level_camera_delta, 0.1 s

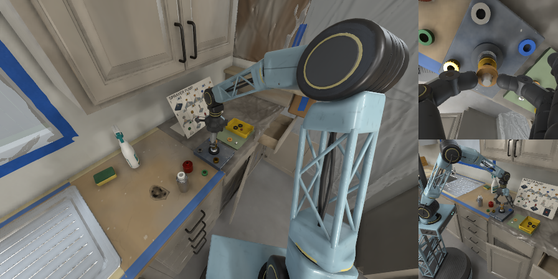R 28 603 613, 0 100 0, 17 0 99, 25, tips 0 -27 159, 30 95 176, 0 22 160, -30 105 173. Base. Head 10 44. Camera 1640, 0 70 72, 100 0 0

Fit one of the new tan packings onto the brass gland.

R500521500500500500485t500517491i500500500m500475486r500503498 B500500500
